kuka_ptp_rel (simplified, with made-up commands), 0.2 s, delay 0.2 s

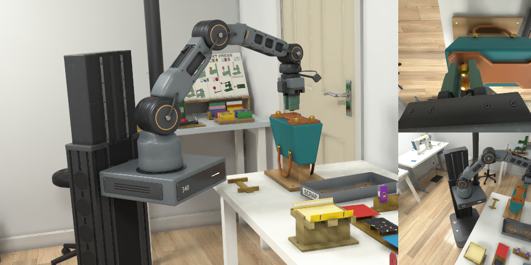R joints -65 36 74 0 70 -171, 287 492 250, 1 0 -100, 83 -55 1, 18. Torso joints 502. Base. Camera 1114 -1376 543, -54 82 -18, 84 54 -6

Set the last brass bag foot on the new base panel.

PTP_REL {A1 0.16, A2 -0.07, A3 0.17, A4 0.38, A5 -0.29, A6 16.00}
GRIP(0.0)
